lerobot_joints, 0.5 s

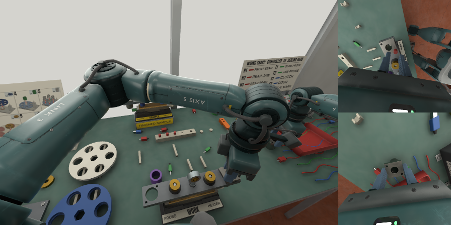R joints 90 41 -102 61 -84 79 -73, 584 -334 55, 1 0 -100, 100 5 1, 43. L joints 97 0 -88 99 -84 90 3, 330 -93 150, 1 0 -100, -99 11 -1, 23. Torso joints 401. Base. Camera 114 18 483, 78 17 -60, 22 -98 0
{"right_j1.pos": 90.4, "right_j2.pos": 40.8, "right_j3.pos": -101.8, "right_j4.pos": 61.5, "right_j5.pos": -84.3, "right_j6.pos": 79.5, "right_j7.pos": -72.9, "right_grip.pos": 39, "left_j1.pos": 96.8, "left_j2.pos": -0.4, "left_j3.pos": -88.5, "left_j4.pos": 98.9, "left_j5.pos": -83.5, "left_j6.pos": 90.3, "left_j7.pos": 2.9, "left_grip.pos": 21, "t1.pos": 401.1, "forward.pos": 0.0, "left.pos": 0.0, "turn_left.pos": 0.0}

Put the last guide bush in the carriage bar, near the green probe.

{"right_j1.pos": 99.1, "right_j2.pos": 40.6, "right_j3.pos": -101.5, "right_j4.pos": 69.8, "right_j5.pos": -81.8, "right_j6.pos": 86.4, "right_j7.pos": -66.5, "right_grip.pos": 30, "left_j1.pos": 97.6, "left_j2.pos": 18.6, "left_j3.pos": -87.7, "left_j4.pos": 108.3, "left_j5.pos": -82.0, "left_j6.pos": 92.0, "left_j7.pos": 8.1, "left_grip.pos": 21, "t1.pos": 400.7, "forward.pos": -0.2, "left.pos": -0.1, "turn_left.pos": 0.0}
